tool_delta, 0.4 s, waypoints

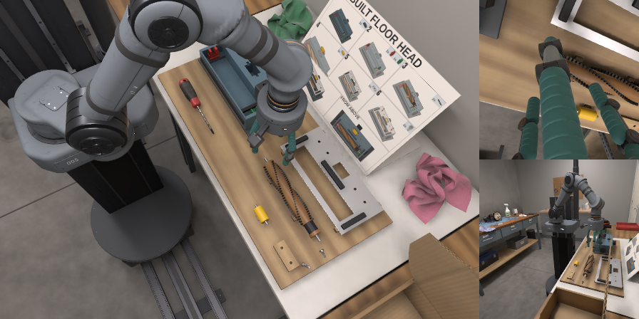R 83 784 426, 0 100 0, 100 0 9, 77. Base. Camera 894, 0 89 45, 100 0 0

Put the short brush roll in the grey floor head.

R428517512499501554500 B500500500
